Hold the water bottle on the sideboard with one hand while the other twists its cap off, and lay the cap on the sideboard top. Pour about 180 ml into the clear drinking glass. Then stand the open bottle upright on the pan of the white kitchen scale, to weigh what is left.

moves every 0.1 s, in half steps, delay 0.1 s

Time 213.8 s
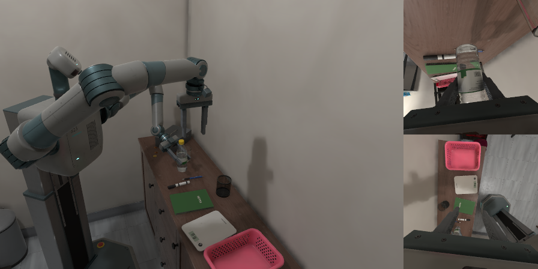C526 R494622486502600504407503464070e429554425 L483714574566549443570487570061e429608656

R433578607511500497500 L407510420525524496500e476546514
R432578609511500497500 L418524429521520496500e458576522
R432578609513500498500 L435538443515514497500
R433578607513502498500 L455544461
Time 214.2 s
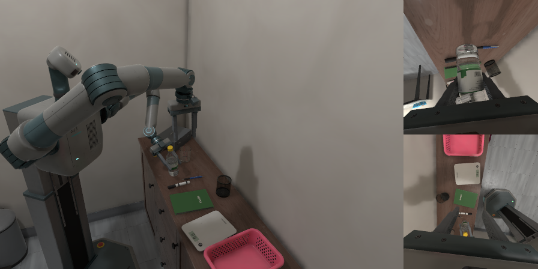C526 R484635503503600509407506464070e431555430 L470718563561554443577477560061e424618659

R433578607513502498500 L474542476
R434580605511500497500 L486530488
R434578605511500497500 L492518493500502500500
R433578607511500497500
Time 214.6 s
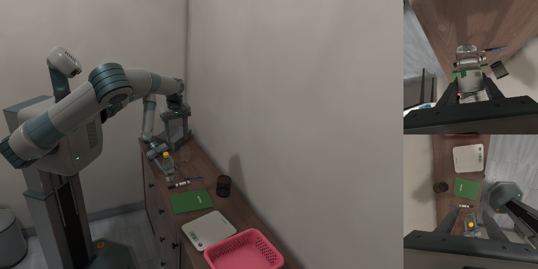C526 R476646518505599514407510465070e432556435 L467723561560555443577476558061e420627660

R433578607513500498500
R433578607513500498500
R434580605513500498500
R439582601512500495500
